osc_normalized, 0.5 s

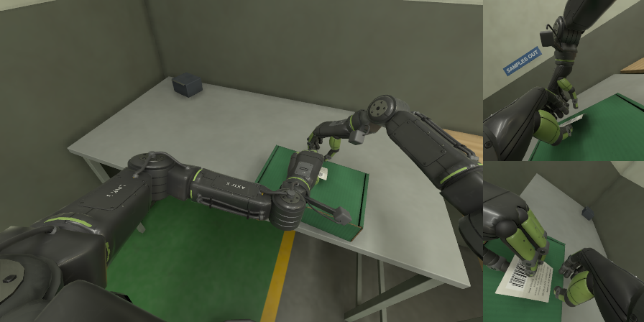R 635 -27 131, 0 2 -100, 38 92 1, 25, tips 15 27 124, 21 67 125, 4 66 125, -13 68 122, -28 69 109. L 545 -20 146, 63 -16 -76, -77 1 -64, 19, tips 15 -29 124, 21 -63 125, 4 -63 125, -12 -64 122, -28 -66 110. Base. Head 21 46. Camera 100 29 597, 65 25 -72, 36 -93 0

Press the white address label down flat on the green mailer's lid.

[-0.080, 0.006, -0.023, -0.001, -0.001, 0.038, 0.48, 0.000, 0.000, 0.000, 0.000, 0.000, 0.000, 0.000, 0.000, 0.000, 0.000, 0.000, 0.000, 0.000, 0.000, 0.000, -0.028, 0.000, -0.087, 0.032, 0.297, -0.006, 0.60, 0.000, 0.000, 0.000, 0.000, 0.000, 0.000, 0.000, 0.000, 0.000, 0.000, 0.000, 0.000, 0.000, 0.000, 0.000, 0.000, 0.000, 0.000, 0.000, 0.000]
